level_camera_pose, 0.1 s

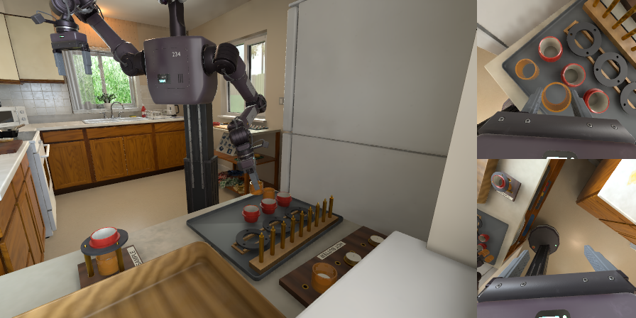R -579 -90 876, 0 100 0, -96 0 27, 110. L 72 348 894, 34 94 -4, -10 -1 -99, 54. Base. Camera 452, 0 26 97, 100 1 0
R355478469500600500404500527110 L518587473534594496490499401054 B500500500

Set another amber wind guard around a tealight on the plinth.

L521581468535594495487499401050
